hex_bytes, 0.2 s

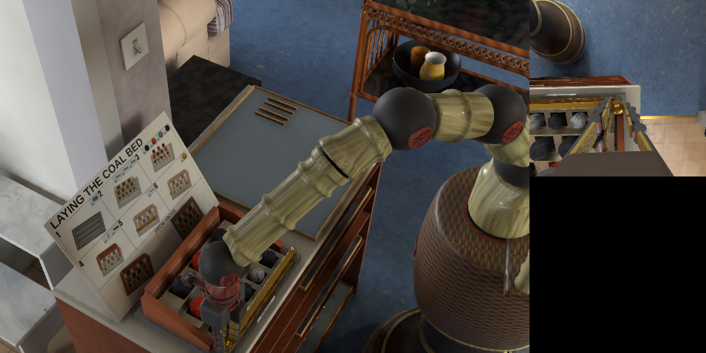R -72 1283 715, -1 100 0, -49 0 -87, 24. Base. Camera 1369, 1 73 68, 100 -1 0

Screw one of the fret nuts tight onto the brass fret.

800800800802807D3DFF8800800800
